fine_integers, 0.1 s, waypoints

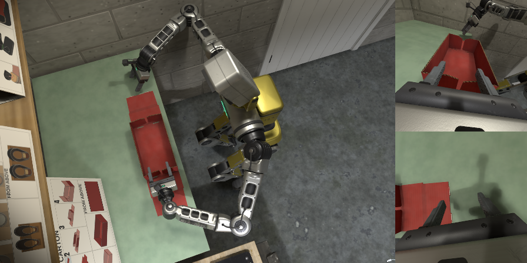R 452 -350 57, 49 8 -87, 11 -99 -2, 76. L 455 118 87, 0 -97 -24, -100 1 -1, 72. Base. Camera 380 501 1464, -10 -33 -94, -95 31 -1
45248,-35027,5691,-29825,-1599,-7890,7553,45494,11796,8694,13805,-14000,10878,7181,0,0,0

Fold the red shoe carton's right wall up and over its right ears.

45261,-36334,5431,-30488,37,-7565,7553,45409,11876,7753,13894,-14075,10628,7265,29,-3,-10
